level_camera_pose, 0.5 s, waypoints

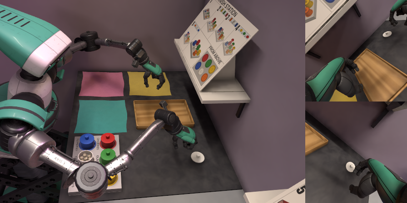R 204 809 698, 0 100 1, 98 0 19, 35, tips 15 22 124, 23 72 125, 7 72 125, -10 40 66, -21 39 59. L 72 740 1020, 1 100 1, -100 1 6, 39, tips 15 -20 124, 24 -74 125, 6 -74 125, -10 -40 66, -22 -39 59. Base. Camera 1694, 6 64 77, 100 -10 0
R551702424500600501598500519035t500500500i500500500m500500500r500500500l500500500 L518685505501600501400501506039t500500500i500500500m500500500r500500500l500500500 B500500500

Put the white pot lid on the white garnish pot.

R572714430500600500599500512035i500499500m500499500 Lr500500499l500501500
